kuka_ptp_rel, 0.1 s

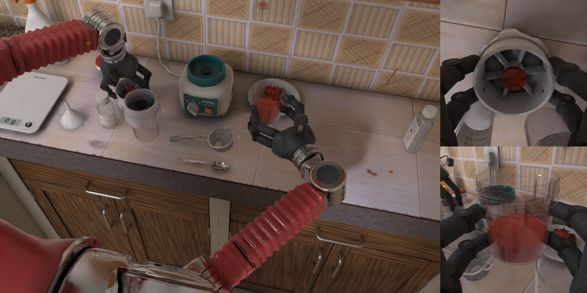R joints 21 -6 40 90 68 -81 12, 603 -282 1026, 77 63 -6, 63 -77 0, 62, tips 18 -35 146, 18 43 146, -18 41 146, -18 -33 145. L joints 74 7 -86 38 -106 68 -49, 693 103 919, 18 -4 -98, 14 -99 6, 64, tips 19 40 146, 18 -40 146, -18 -40 146, -18 41 146. Torso joints 561. Camera -71 -321 1746, 60 13 -79, 22 -98 0

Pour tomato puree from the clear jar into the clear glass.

R: PTP_REL {A1 -0.06, A2 -0.03, A3 0.03, A4 0.15, A5 0.04, A6 -0.05, A7 0.04}
R: GRIP(47.5)
L: PTP_REL {A1 0.02, A2 0.22, A3 -0.05, A4 0.51, A5 -0.08, A6 0.05, A7 0.30}
L: GRIP(49.8)
